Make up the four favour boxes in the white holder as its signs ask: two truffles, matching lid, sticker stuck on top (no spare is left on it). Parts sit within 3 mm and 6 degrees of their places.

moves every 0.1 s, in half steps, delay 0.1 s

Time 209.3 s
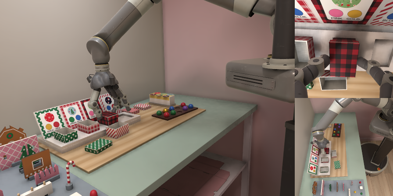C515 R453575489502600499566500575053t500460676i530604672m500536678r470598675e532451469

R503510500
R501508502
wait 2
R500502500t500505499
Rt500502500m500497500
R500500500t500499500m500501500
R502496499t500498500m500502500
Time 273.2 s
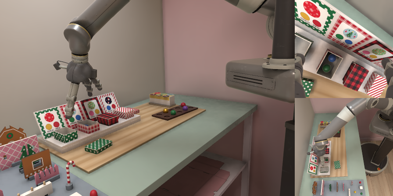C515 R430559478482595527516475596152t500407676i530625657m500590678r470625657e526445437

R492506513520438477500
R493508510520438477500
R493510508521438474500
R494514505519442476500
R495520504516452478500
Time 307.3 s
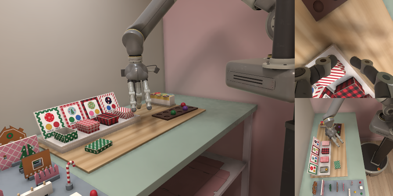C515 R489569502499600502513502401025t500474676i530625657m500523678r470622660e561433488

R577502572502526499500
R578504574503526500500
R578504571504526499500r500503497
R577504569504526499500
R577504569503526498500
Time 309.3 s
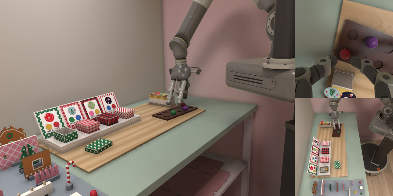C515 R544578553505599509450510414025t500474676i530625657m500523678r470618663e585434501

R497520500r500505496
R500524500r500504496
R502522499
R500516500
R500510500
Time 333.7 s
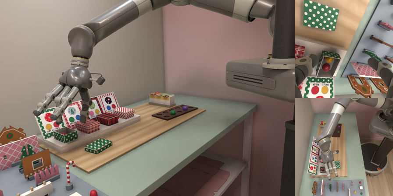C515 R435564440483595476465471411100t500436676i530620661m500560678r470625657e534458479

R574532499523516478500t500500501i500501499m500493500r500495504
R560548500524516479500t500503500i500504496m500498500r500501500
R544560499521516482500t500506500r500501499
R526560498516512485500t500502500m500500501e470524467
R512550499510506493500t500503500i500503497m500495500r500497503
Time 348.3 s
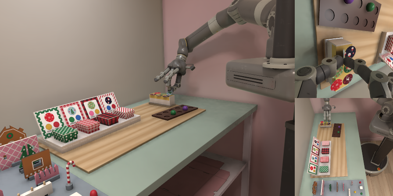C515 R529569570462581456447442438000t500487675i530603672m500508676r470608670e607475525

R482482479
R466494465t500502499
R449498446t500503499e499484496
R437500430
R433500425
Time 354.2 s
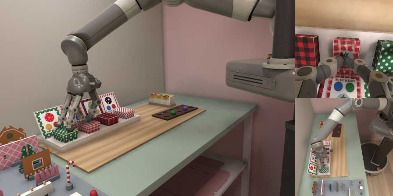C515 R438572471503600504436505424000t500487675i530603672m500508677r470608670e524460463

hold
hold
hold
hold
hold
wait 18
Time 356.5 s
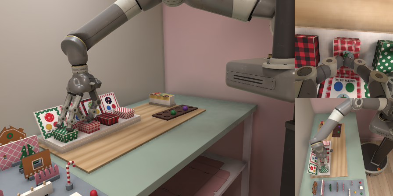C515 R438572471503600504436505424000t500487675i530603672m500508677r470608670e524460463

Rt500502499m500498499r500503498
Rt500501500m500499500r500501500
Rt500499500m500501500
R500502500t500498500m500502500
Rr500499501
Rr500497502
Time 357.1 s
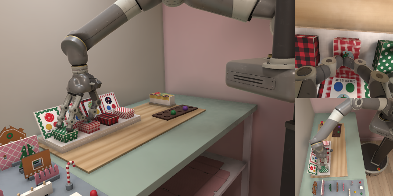C515 R438573471503600504436505424000t500486675i530603672m500508676r470608670e524460463

Rr500498502
Rm500502501r500501500
hold
Rm500503501
Rr500500501
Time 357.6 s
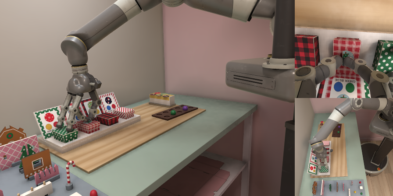C515 R438573471503600504436505424001t500485675i530603672m500509676r470607670e524460463

Rr500501500
Rm500502501r500499501
Rr500500499
hold
Rt500499500m500501501r500501499
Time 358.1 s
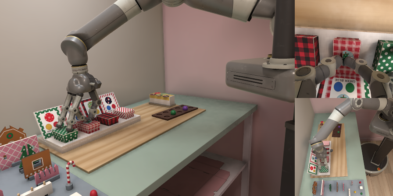C515 R438573471503600504436505424002t500485675i530603672m500511677r470608671e524460463

hold
Rr500505497
hold
hold
Rt500501499
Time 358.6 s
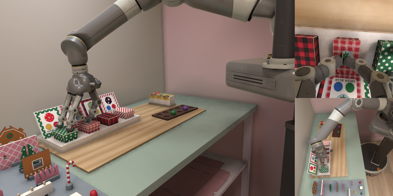C515 R438573471503600504436505424003t500484675i530603672m500511677r470607671e524460463

hold
hold
Rm500500501
hold
hold
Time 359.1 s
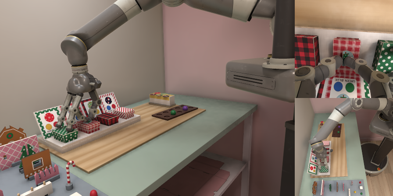C515 R438572471503600504436505424002t500485674i530603672m500510677r470608670e524460463

R501502502
Rt500500501m500501500
hold
hold
hold
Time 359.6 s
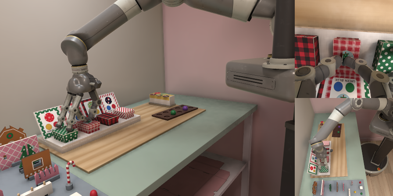C515 R438573471503600504436505424003t500485675i530603672m500510677r470608670e524460463

hold
hold
hold
Rm500500499
Rt500501499
hold
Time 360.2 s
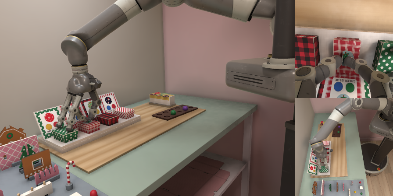C515 R438573471503600504436505424003t500485675i530603672m500511677r470608670e524460463

Rm500499500
hold
hold
Rm500498500
hold
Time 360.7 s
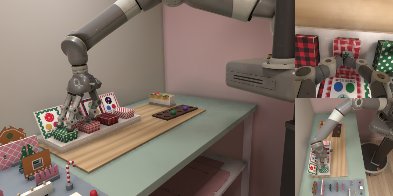C515 R438573471503600504436505424002t500485675i530603672m500511676r470608670e524460463

hold
Rt500499500m500498500
hold
hold
hold
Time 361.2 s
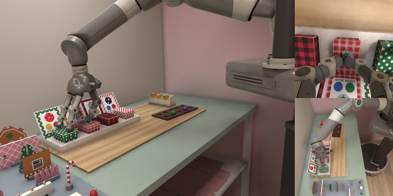C515 R438573471503600504436505424002t500485675i530603672m500510677r470608670e524460463

hold
hold
hold
hold
Rt500501501
Rt500497501m500502500
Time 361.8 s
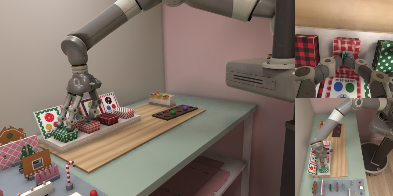C515 R438573471503600504436505424003t500484675i530603672m500510677r470608670e524460463

R503502500t500495501i500511493m500506501r500508494
R504502502t500493501i500515490m500508501
R502502503t500494500i500516489m500509501r500513490
Rt500495500i500512491m500509502
Rt500497500i500508494m500508502r500509493
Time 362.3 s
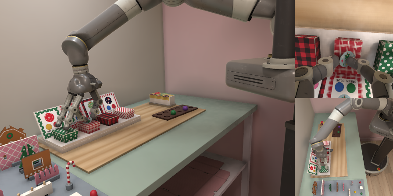C515 R438573471503600504436505424013t500479676i530616664m500515677r470614666e525460463

Rt500501500i500505496r500506494
Rt500505499i500499500m500499500r500502498
Rt500506498i500495504m500496499r500496503
Ri500493506r500492506
Rt500503499i500496503
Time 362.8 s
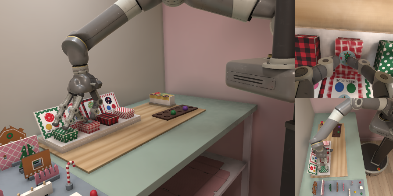C515 R438573471503600504436505424011t500480675i530617663m500515676r470621660e524460463

Rt500498501i500506495m500505503r500506495
Ri500506495m500507503r500508494
Ri500508494
Rm500508503r500502498
Ri500505496
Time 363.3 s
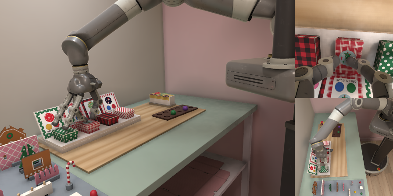C515 R438573471503600504436505424012t500480676i530620661m500515677r470625657e524460463

Ri500504496m500508503
Rm500508503
Ri500502498m500508503
Ri500505496m500508503
hold
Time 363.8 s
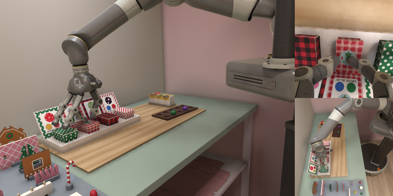C515 R438572471503600504436505424015t500480676i530621660m500517678r470624657e525460463

Ri500503497m500508503
hold
hold
Rm500508503
hold
hold
Rm500508503
hold
Rm500509503
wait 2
R502498499500500497500
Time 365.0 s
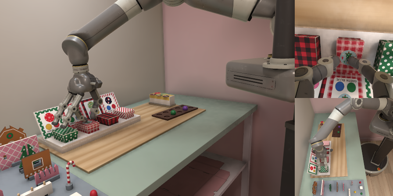C515 R438572471503600504436505424015t500480676i530625657m500518678r470624657e525460463

R505492504502500496500
R514494515
R521500524502500499500m500501500
R517506520m500497499
R506510505m500495498
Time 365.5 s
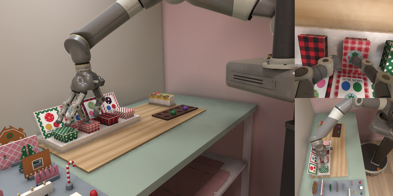C515 R441571475505600506436507424023t500479676i530625657m500525680r470624657e526458464

R493510490m500495498
R487508482m500495499
R483504478m500497500
R482500476
R484492482
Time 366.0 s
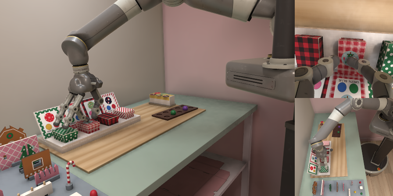C515 R439572472505600506436507424013t500479676i530625657m500516677r470624657e524460463

R490484487m500502501
R495484494
hold
R500500500
hold
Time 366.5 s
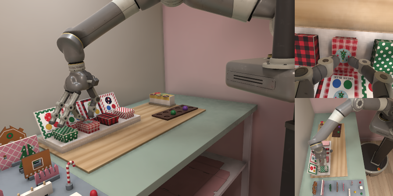C515 R437570469505600506436508424015t500479676i530625657m500518678r470624657e523461460

R502498503t500496500m500504500
R511484514498500501500t500493500m500508500
R524472529495500504500
R542470553493500508500
R558478574489502508500
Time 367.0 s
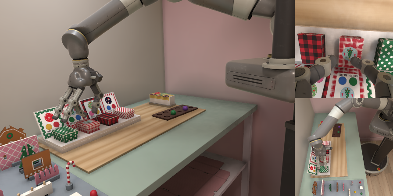C515 R440566474503600504436505424028t500474676i530625657m500525678r470624657e526456463

R567488585487502510500
R568494587487500510500
R567496585487500510500
R567498585487500510500
R568500587487500510500
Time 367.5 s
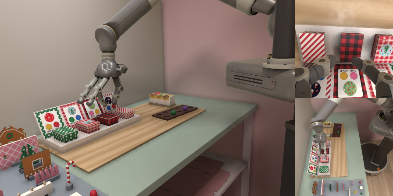C515 R458564497493600493436490424030t500473676i530625657m500526678r470624657e544445482

R568502587487500510500
R567502585487500510500
R567500585489502508500
R568500584489502508500
R568502584487500510500
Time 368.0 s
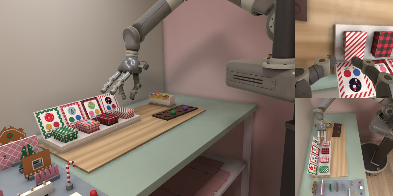C515 R476564520484597482437476426030t500473676i530625657m500526678r470624657e563444499

R569502588487500510500
R566500588487500510500
R565500586488500511500
R567502585488500511500
R568502584487502510500
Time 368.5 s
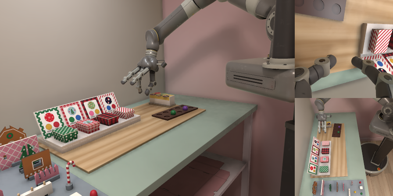C515 R493564542475593472440462429030t500473676i530625657m500526678r470624657e581452513

R567502585489502508500
R565502586489500508500
R567502585487500510500
R565502584487500510500
R562504579490500510500
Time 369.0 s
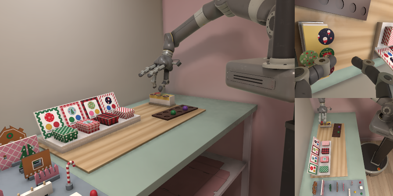C515 R513564568466585460444447436030t500473676i530625657m500526678r470624657e592467522

R546512561492500506500
R530518540495500504500
R512514519
R504504505500500500500
hold
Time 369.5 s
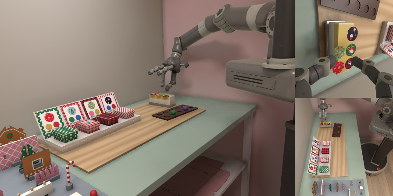C515 R523566580461581455448441439030t500473676i530625657m500526678r470624657e592484525

hold
R498514497
R496526495499500498500
R498530497
R497526500
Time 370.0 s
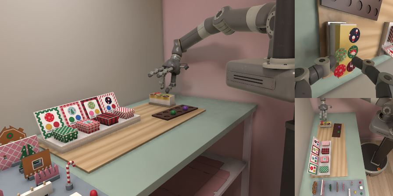C515 R522570579462581455447441439030t500473676i530625657m500526678r470624657e591486525

R499520498
R499512498
R500506500
hold
hold
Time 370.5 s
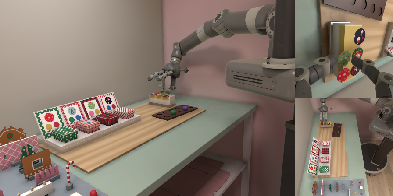C515 R522574579462581455447441439030t500473676i530625657m500526678r470624657e590489525

hold
R499500498t500508500m500491500
R498500497501502502500t500501500m500498499
R499500498t500504499i500496504m500493498r500496504
Rt500504499i500493506m500494498r500493506
R500502500i500493506r500493506
Ri500492506r500492506
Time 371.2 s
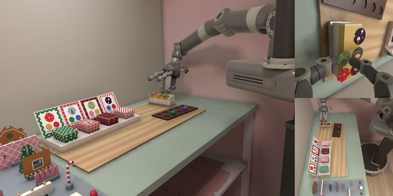C515 R522574579461581456447441439019t500476675i530622659m500519677r470622660e591488525

Rt500503499i500492506m500497499r500492506
Rt500503500i500492506r500492506
Ri500492505m500498500r500492505
Rt500502500i500494504
Rt500502500m500498500r500496502
